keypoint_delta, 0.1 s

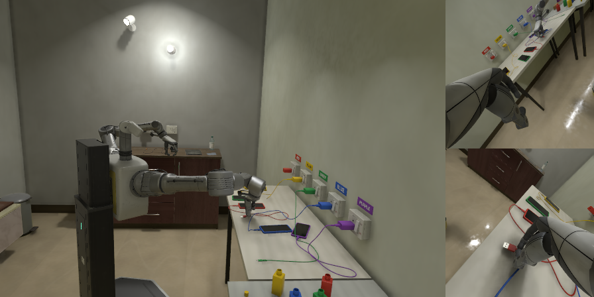R 165 670 1536, 0 100 -3, -9 3 100, 0, tips 19 45 122, 19 61 123, 7 47 77, -11 44 68. L -350 486 2116, 8 100 -3, -94 9 34, 12, tips 16 -31 122, 18 -71 123, 7 -47 80, -11 -44 71. Base. Camera 690, 1 19 98, 100 -4 0

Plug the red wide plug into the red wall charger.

R500488500500501499500501499t500507497i501492496m500500499r500501499 L500500500496501502504500499t500499499i500500500m500500500r500500500 B500500500
